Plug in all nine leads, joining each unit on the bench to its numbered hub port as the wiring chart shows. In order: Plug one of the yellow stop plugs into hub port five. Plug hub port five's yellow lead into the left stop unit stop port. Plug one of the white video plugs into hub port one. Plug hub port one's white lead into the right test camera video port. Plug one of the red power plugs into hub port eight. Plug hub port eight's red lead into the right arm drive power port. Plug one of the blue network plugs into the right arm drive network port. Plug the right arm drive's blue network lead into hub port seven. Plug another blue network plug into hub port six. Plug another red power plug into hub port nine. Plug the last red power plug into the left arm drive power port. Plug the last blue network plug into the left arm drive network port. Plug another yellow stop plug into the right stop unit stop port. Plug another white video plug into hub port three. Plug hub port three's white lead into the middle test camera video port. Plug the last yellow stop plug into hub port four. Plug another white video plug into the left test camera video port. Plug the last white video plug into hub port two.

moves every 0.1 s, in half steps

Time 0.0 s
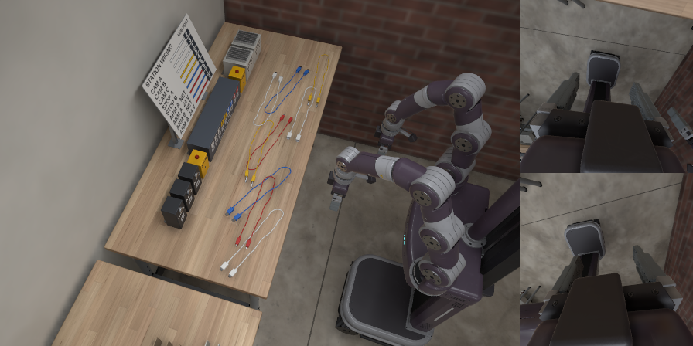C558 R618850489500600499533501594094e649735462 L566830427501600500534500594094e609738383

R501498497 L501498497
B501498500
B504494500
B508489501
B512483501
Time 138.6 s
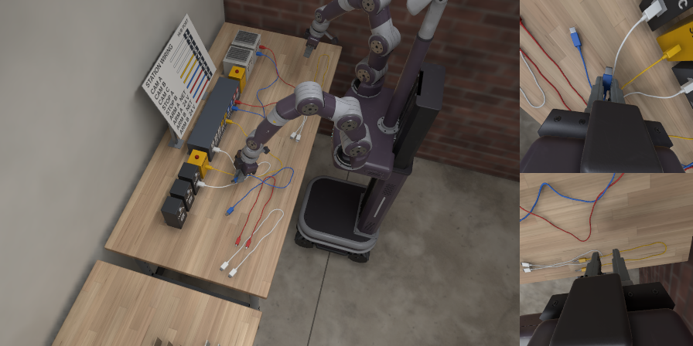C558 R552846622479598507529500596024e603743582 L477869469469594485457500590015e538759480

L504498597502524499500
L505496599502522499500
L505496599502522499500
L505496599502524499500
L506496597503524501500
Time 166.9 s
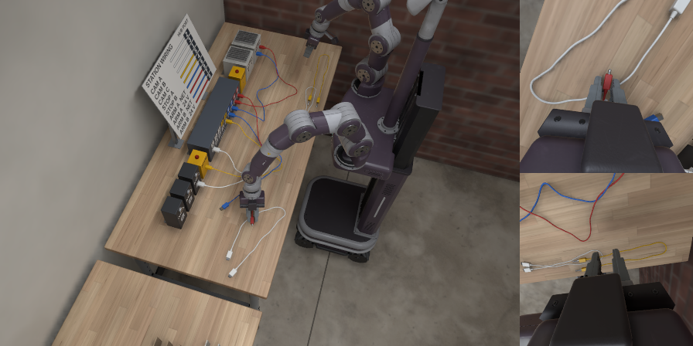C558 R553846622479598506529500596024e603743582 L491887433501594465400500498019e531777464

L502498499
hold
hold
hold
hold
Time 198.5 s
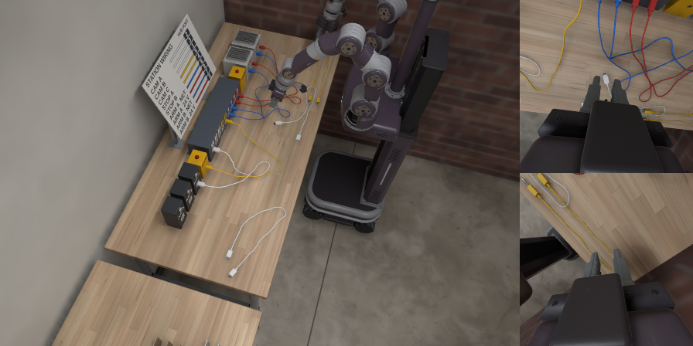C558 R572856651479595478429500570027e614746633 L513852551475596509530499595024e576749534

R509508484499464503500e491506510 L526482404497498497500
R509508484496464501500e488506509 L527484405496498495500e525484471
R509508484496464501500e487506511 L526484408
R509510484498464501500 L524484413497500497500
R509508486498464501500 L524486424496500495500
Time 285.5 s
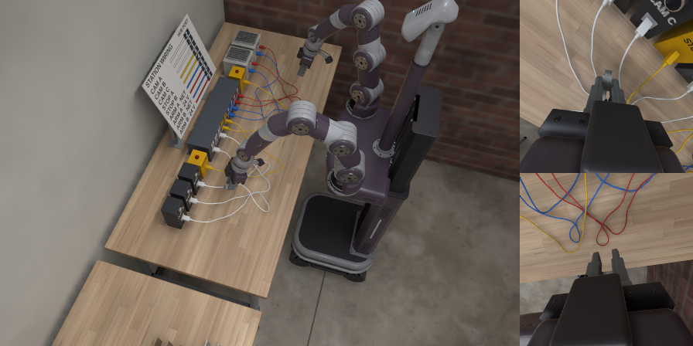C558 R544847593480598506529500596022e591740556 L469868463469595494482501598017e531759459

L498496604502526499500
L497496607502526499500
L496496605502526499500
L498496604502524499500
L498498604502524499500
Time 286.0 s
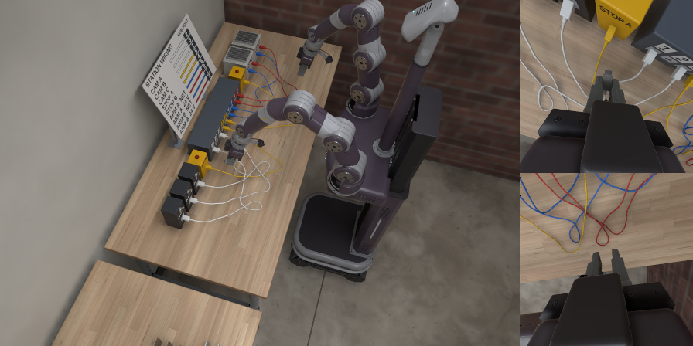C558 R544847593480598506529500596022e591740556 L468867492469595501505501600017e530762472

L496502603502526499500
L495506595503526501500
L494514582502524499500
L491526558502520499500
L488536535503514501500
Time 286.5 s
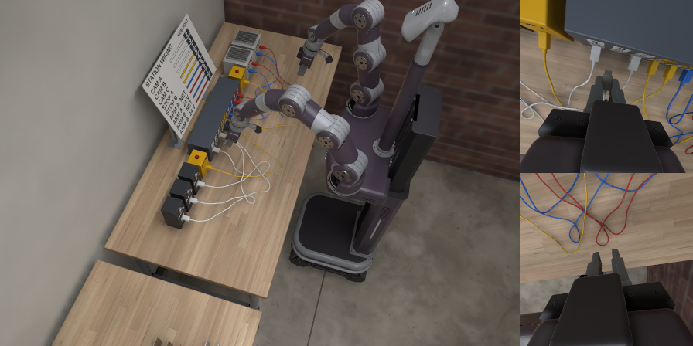C558 R544847593480598506529500596022e591740556 L466870514471595507525501597017e527769483

L486534519503508501500
L484526509
L486514503
L489506500
L494500500
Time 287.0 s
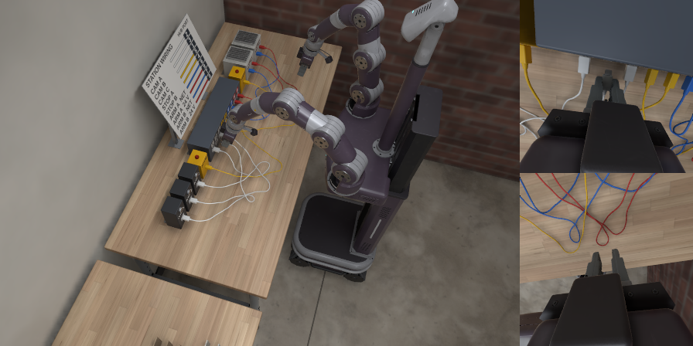C558 R544847593480598506529500596022e591740556 L462877518471595509530500595017e523775485

hold
hold
hold
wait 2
L500500496
hold
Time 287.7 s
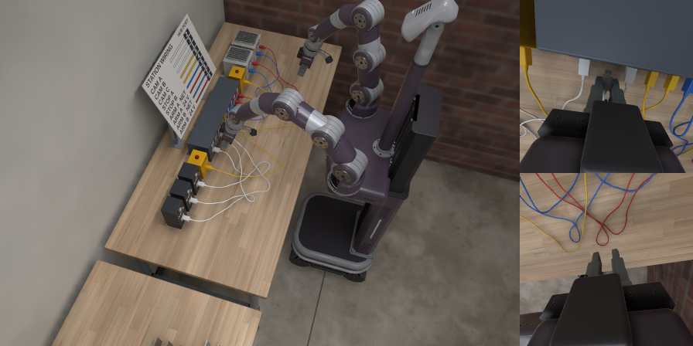C558 R544847593480598506529500596022e591740556 L461877518471595509530500595017e522775485

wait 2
L499496498
L496496500
L492498501
L490498502
L490498502
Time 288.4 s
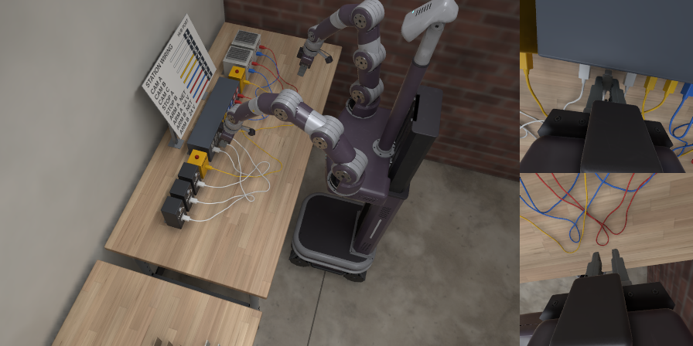C558 R544847593480598506529500596022e591740556 L459877518471595509530500595017e521776485

L490498502
L492498501
L490500502
L487500501501500502500
L486500501501500504500
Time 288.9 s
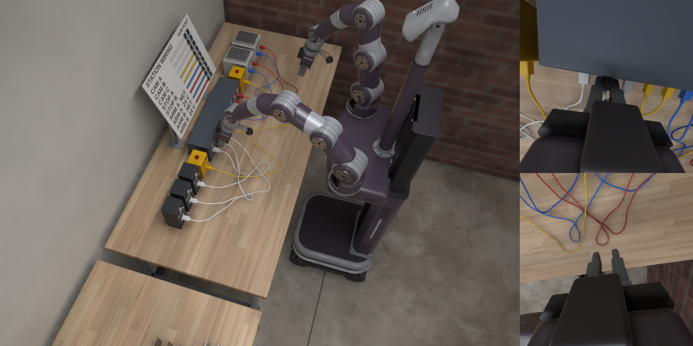C558 R545847593480598506529500596022e591740556 L457877519471595509530500595017e520778486

L482500503
L478500504
L476500505
L478500504502500506500
L474500506
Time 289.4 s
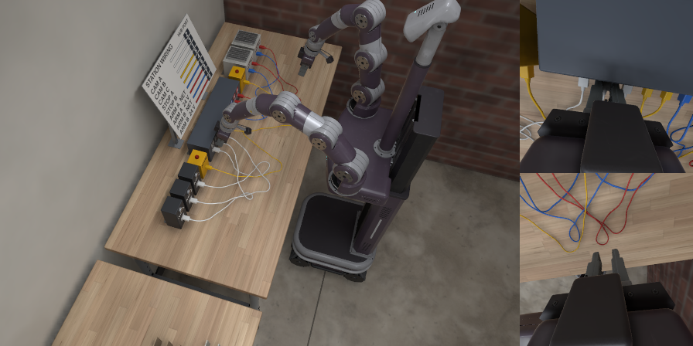C558 R545847593480598506529500596022e591740556 L456877519471595509530500595017e519780486

L469500508
L494502500501500502500
hold
L494502500501500504500
hold
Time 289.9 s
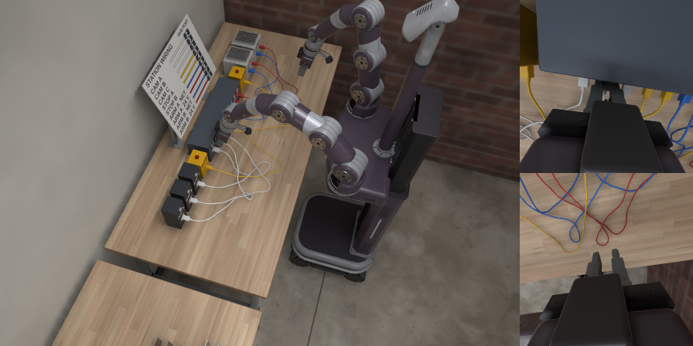C558 R544847593480598506529500596022e591740556 L456877519471595509530500595017e520779486

hold
hold
L497500499501500504500
L503500497
hold
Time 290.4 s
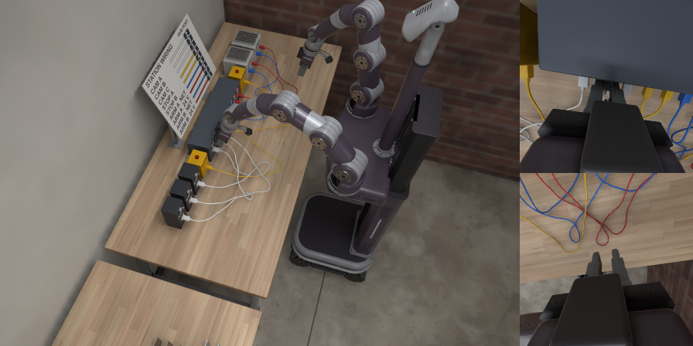C558 R544847593480598506529500596022e591740556 L456877519469595510530500595017e520778486

hold
hold
hold
hold
L503498497500500500510
L503498497500500500509
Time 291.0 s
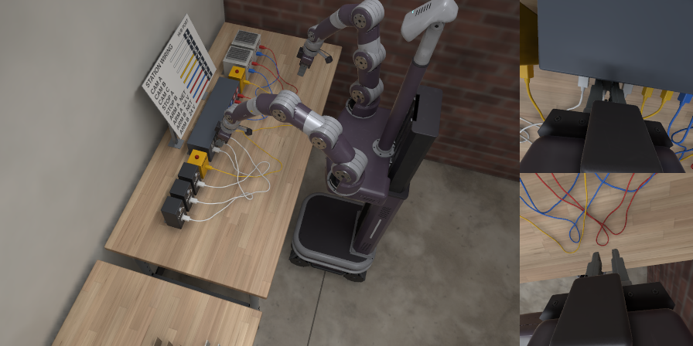C558 R544847593480598506529500596022e591740556 L456877519469595510530500595022e520778486

hold
L502498499
hold
hold
hold
L505486496
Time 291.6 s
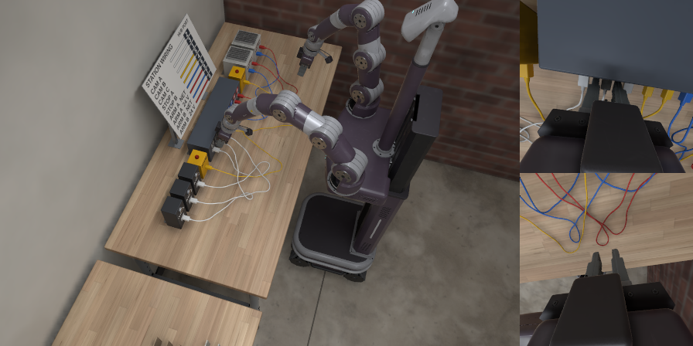C558 R544847593480598506529500596022e591740556 L456877519469595510530500595026e521778486

L510472492
L517460483499500498500
L523454471
L532454451499500498500
L542458432499498496534
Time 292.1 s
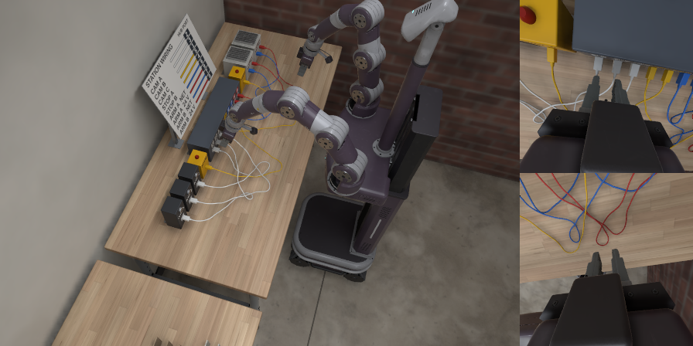C558 R544847593480598506529500596022e591740556 L463866511470595510530500595026e526768480

L545464424
L545470420499500496500
L545476420498500494500
L545478418498500494500
L545478418
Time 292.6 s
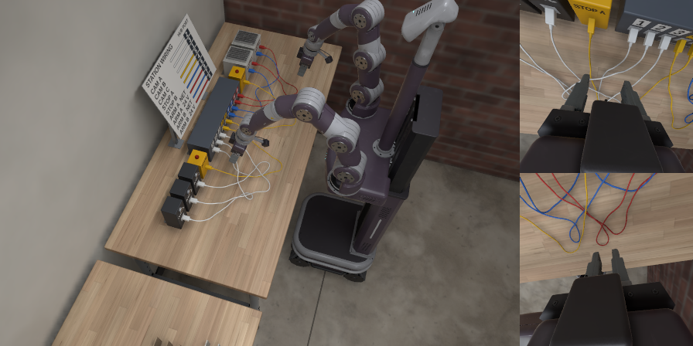C558 R544847593480598506529500596022e591740556 L474858489473596509530500595060e536755468

L547478417499498496500
L547478417498498494500
L547476417498500494500
L545478418498500494500
L544478416
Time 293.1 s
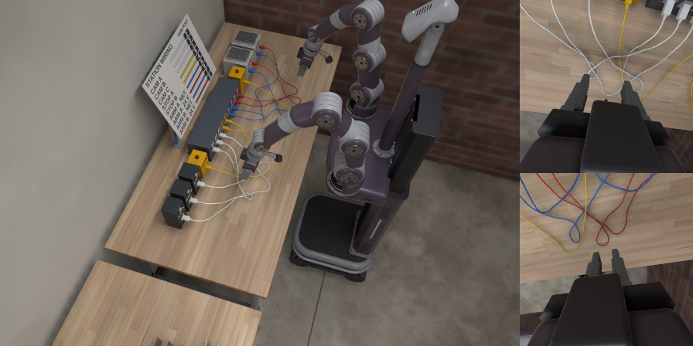C558 R544847593480598506529500596022e591740556 L486853469476597509530499596060e548747456

L545478418497500497500
L545478420496500495500
L542480427
L534484439498498494500
L525488455
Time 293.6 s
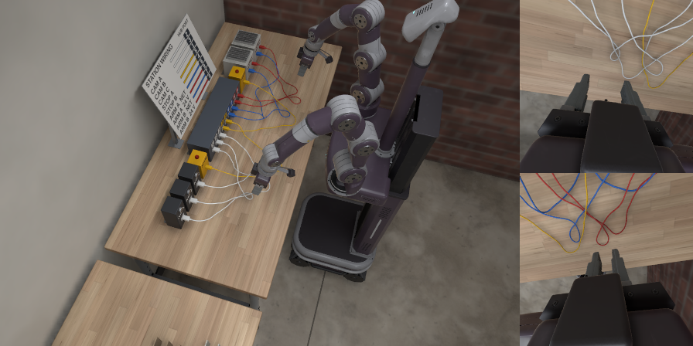C558 R544847593480598506529500596022e591740556 L497847448479597508529499596060e560743450

L516492470
L507496484497500499500
hold
hold
R502498499500500500538 L502498499
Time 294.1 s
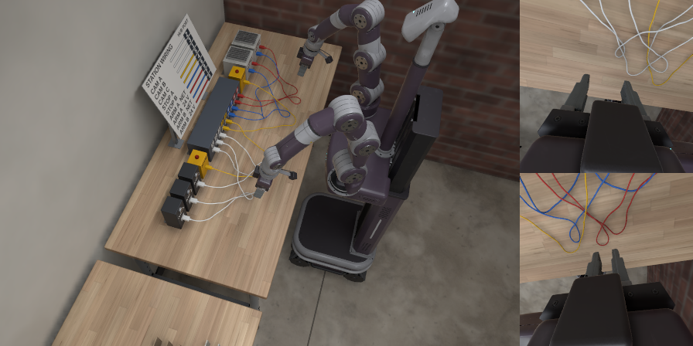C558 R544847593480598506529500596022e591740556 L498846445479598507529500596060e561743449

hold
hold
hold
R500500500
hold
hold
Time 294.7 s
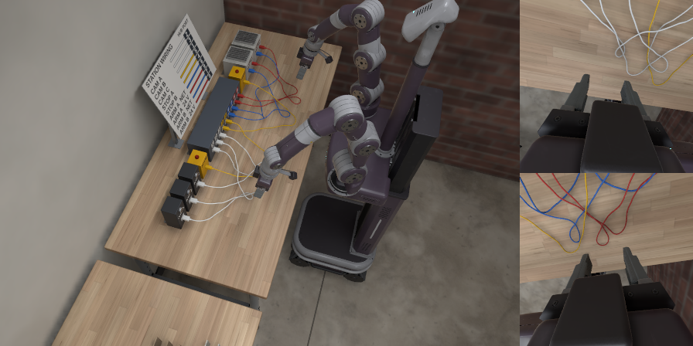C558 R544847593480598506529500596060e591740556 L498846445479598507529500596060e561743449

hold
hold
hold
R501498497
hold
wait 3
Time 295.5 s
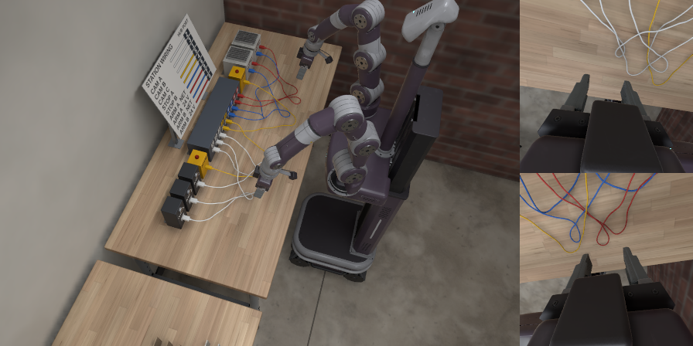C558 R544847592480598506529500596060e591740556 L498846445479598507529500596060e561743449

hold
hold
hold
hold
hold
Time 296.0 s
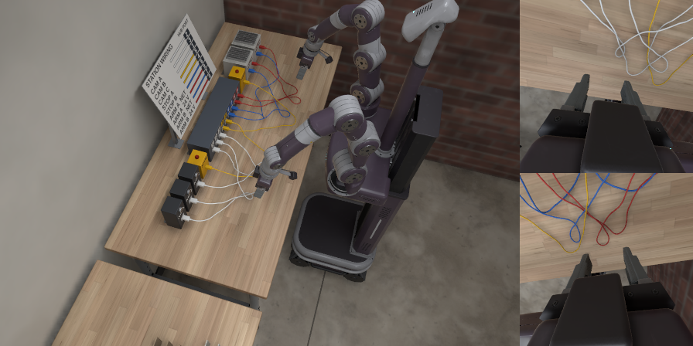C558 R544847592480598506529500596060e591740556 L498846445479598507529500596060e561743449

done
